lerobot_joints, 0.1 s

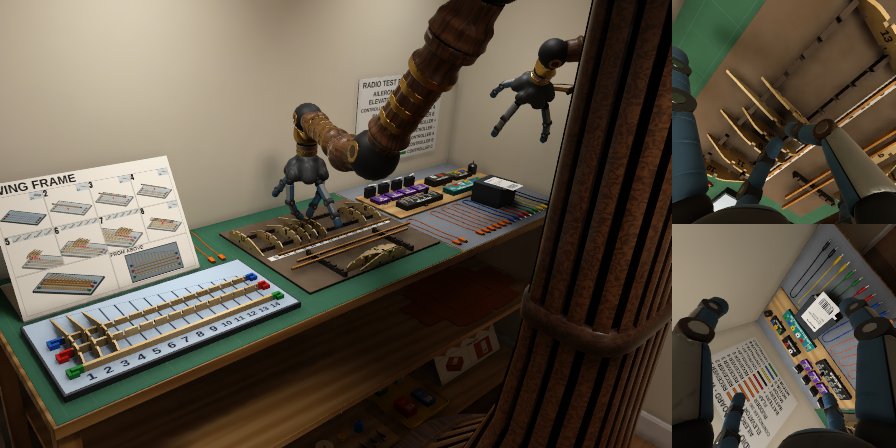R joints 106 81 -119 136 21 -70 -42, 485 -592 1093, 49 -41 -77, 12 90 -41, 195, tips 0 -110 179, 109 0 179, 0 109 179, -109 0 179. L joints 2 28 -25 67 11 -93 111, 718 92 833, -1 0 -100, 0 -100 0, 12, tips 0 16 179, 146 0 158, 0 -16 178, -145 0 158. Torso joints 535. Base. Camera -478 1077 1483, 67 -62 -40, -66 -75 5
{"right_j1.pos": 105.6, "right_j2.pos": 81.3, "right_j3.pos": -119.2, "right_j4.pos": 135.5, "right_j5.pos": 20.9, "right_j6.pos": -70.5, "right_j7.pos": -42.3, "right_grip.pos": 100, "right_thumb_x.pos": 0.0, "right_thumb_y.pos": -109.6, "right_thumb_z.pos": 178.9, "right_index_x.pos": 109.4, "right_index_y.pos": 0.0, "right_index_z.pos": 179.0, "right_middle_x.pos": 0.0, "right_middle_y.pos": 109.4, "right_middle_z.pos": 179.0, "right_ring_x.pos": -109.5, "right_ring_y.pos": 0.0, "right_ring_z.pos": 179.0, "left_j1.pos": 1.9, "left_j2.pos": 28.2, "left_j3.pos": -24.6, "left_j4.pos": 67.1, "left_j5.pos": 11.3, "left_j6.pos": -93.3, "left_j7.pos": 110.8, "left_grip.pos": 6, "left_thumb_x.pos": 0.0, "left_thumb_y.pos": 16.0, "left_thumb_z.pos": 178.9, "left_index_x.pos": 145.5, "left_index_y.pos": 0.0, "left_index_z.pos": 157.8, "left_middle_x.pos": -0.3, "left_middle_y.pos": -15.8, "left_middle_z.pos": 178.3, "left_ring_x.pos": -145.3, "left_ring_y.pos": 0.2, "left_ring_z.pos": 157.7, "t1.pos": 534.9, "forward.pos": 0.0, "left.pos": 0.0, "turn_left.pos": 0.0}

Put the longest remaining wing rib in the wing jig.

{"right_j1.pos": 105.6, "right_j2.pos": 81.3, "right_j3.pos": -119.2, "right_j4.pos": 135.4, "right_j5.pos": 20.9, "right_j6.pos": -70.5, "right_j7.pos": -42.3, "right_grip.pos": 100, "right_thumb_x.pos": 0.0, "right_thumb_y.pos": -109.6, "right_thumb_z.pos": 178.9, "right_index_x.pos": 109.4, "right_index_y.pos": 0.0, "right_index_z.pos": 179.0, "right_middle_x.pos": 0.0, "right_middle_y.pos": 109.4, "right_middle_z.pos": 179.0, "right_ring_x.pos": -109.4, "right_ring_y.pos": 0.0, "right_ring_z.pos": 179.0, "left_j1.pos": 2.1, "left_j2.pos": 28.1, "left_j3.pos": -24.5, "left_j4.pos": 67.1, "left_j5.pos": 11.2, "left_j6.pos": -92.7, "left_j7.pos": 110.5, "left_grip.pos": 6, "left_thumb_x.pos": 0.0, "left_thumb_y.pos": 15.9, "left_thumb_z.pos": 178.5, "left_index_x.pos": 145.5, "left_index_y.pos": 0.0, "left_index_z.pos": 158.5, "left_middle_x.pos": -0.3, "left_middle_y.pos": -15.9, "left_middle_z.pos": 178.3, "left_ring_x.pos": -145.3, "left_ring_y.pos": 0.2, "left_ring_z.pos": 157.4, "t1.pos": 535.0, "forward.pos": 0.0, "left.pos": 0.0, "turn_left.pos": 0.0}
